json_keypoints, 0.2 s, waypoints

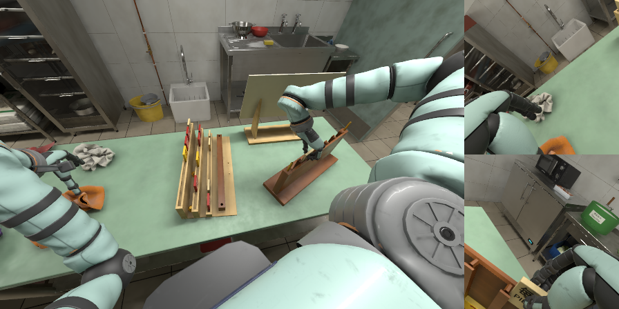R 278 -458 200, 2 -23 -97, -99 -11 1, 8, tips 13 28 105, 20 48 106, 5 49 105. L 484 199 238, 0 0 -100, -100 0 0, 81, tips 13 10 103, 18 -89 104, 3 -90 105. Base. Head -29 46. Camera 108 -40 604, 55 -33 -77, -48 -88 4
{"right": {"points": [275.8, -430.4, 316.7, 291.6, -456.5, 199.8, 264.0, -459.6, 200.0], "thumb": [12.9, 28.0, 104.6], "index": [20.1, 47.8, 106.0], "middle": [4.9, 48.8, 105.4]}, "left": {"points": [484.5, 199.0, 358.2, 433.8, 199.2, 238.4, 534.4, 199.3, 238.1], "thumb": [12.7, 10.3, 103.3], "index": [17.8, -89.1, 104.3], "middle": [3.4, -89.5, 105.2]}, "base": [0.0, 0.0, 0.000], "head": [-0.499, 0.800]}

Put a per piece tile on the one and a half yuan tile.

{"right": {"points": [277.8, -429.0, 334.9, 300.4, -453.7, 217.9, 260.5, -459.2, 218.3], "thumb": [12.9, 21.0, 104.6], "index": [20.1, 57.8, 106.0], "middle": [4.9, 56.8, 105.4]}, "left": {"points": [484.3, 199.1, 358.3, 433.7, 199.3, 238.5, 534.3, 199.3, 238.2]}, "base": [0.2, 0.2, 0.000]}
